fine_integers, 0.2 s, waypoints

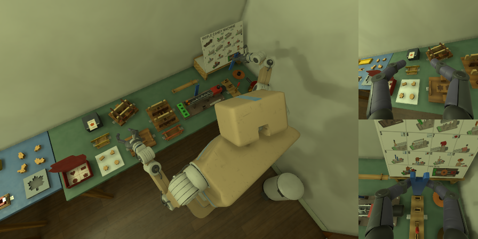R 525 -656 306, 76 -12 -64, -15 -99 0, 23, tips 0 -19 145, 0 20 146. L 481 337 364, 92 10 -37, -1 -96 -28, 51, tips 0 34 145, 0 -33 146. Base. Camera -12 334 1303, 35 -28 -89, -62 -78 1
52459,-65636,30629,27792,-2144,13035,2290,0,-1903,14495,0,2046,14569,48142,33731,36357,-24126,2420,-16114,5086,0,3398,14539,0,-3348,14638,0,0,0

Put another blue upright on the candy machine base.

51674,-61919,30104,27766,-2127,13057,804,0,1154,12886,0,-2256,11961,48131,33738,36376,-24148,2412,-16110,5111,0,3405,14538,0,-3359,14638,-13,4,-1
